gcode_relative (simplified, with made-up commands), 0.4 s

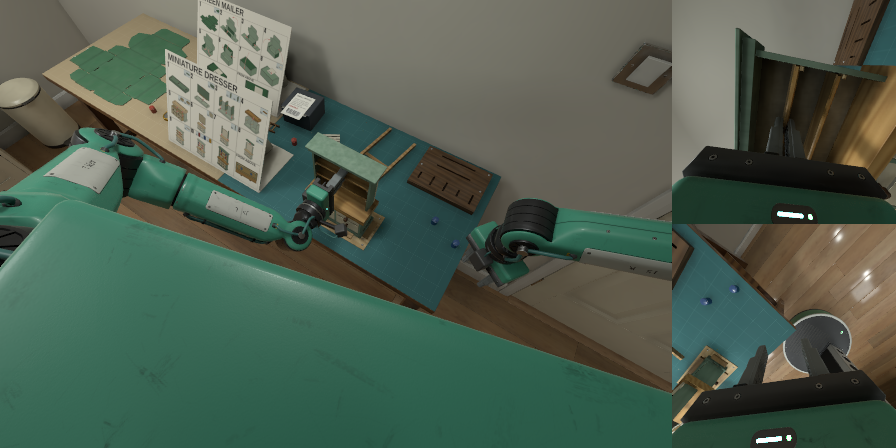R 426 -198 210, 1 0 -100, -77 -64 -1, 50. L 574 156 214, 97 -26 0, 0 0 -100, 5. Base. Camera 116 20 852, 44 15 -89, 32 -95 0

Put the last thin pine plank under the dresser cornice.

T2 G91 G1 X0.0 Y0.0 Z0.0 A0.0 B0.0 C0.0 S17.8
